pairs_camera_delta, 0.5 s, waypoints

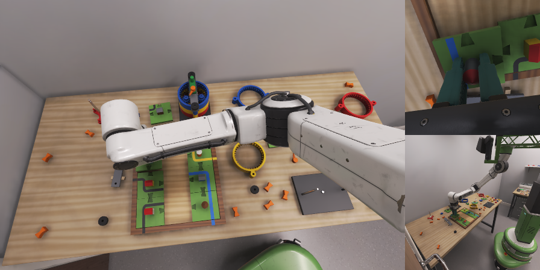R -170 66 624, 0 42 91, 9 90 -42, 21. Base. Head -30 65. Camera 646, 0 -42 -91

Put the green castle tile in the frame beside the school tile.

position x=+0 y=+9 z=+19 rotation rx=+0.1 ry=+0.0 rz=+0.2 grip=-5 | base forward=+0 left=+0 turn_left=+0.0 | head pan=-0.1 tilt=-0.1
